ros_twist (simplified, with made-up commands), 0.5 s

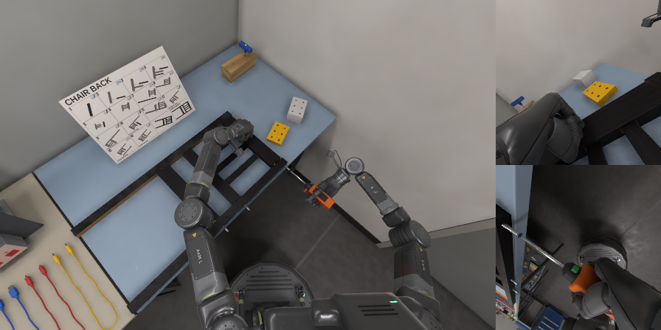R 460 -100 11, -62 78 0, 5 5 -100, 0, tips 16 39 121, 21 57 122, 6 44 121, -12 48 119, -27 62 108. L 745 140 33, 21 -32 -92, -67 65 -37, 0, tips 21 -44 80, 17 -49 125, 6 -44 75, -10 -41 66, -22 -39 60. Base. Camera 182 220 930, 42 -7 -90, -2 -100 7

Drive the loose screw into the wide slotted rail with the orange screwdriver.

right_twist: {linear: {x: 0.008, y: 0.010, z: 0.002}, angular: {x: 0.00, y: 0.00, z: 0.00}}
right_gripper: {position: 0.000}
right_thumb: {thumb_x: 0.000, thumb_y: 0.000, thumb_z: 0.000}
right_index: {index_x: 0.000, index_y: 0.000, index_z: 0.000}
right_middle: {middle_x: 0.000, middle_y: 0.000, middle_z: 0.000}
right_ring: {ring_x: 0.000, ring_y: 0.000, ring_z: 0.000}
right_little: {little_x: 0.000, little_y: 0.000, little_z: 0.000}
left_twist: {linear: {x: 0.001, y: 0.000, z: 0.000}, angular: {x: 0.00, y: 0.00, z: 0.00}}
left_gripper: {position: 0.000}
left_thumb: {thumb_x: 0.000, thumb_y: 0.000, thumb_z: 0.000}
left_index: {index_x: 0.000, index_y: 0.000, index_z: 0.000}
left_middle: {middle_x: 0.000, middle_y: 0.000, middle_z: 0.000}
left_ring: {ring_x: 0.000, ring_y: 0.000, ring_z: 0.000}
left_little: {little_x: 0.000, little_y: 0.000, little_z: 0.000}
cmd_vel: {linear: {x: 0.000, y: 0.000}, angular: {z: 0.000}}
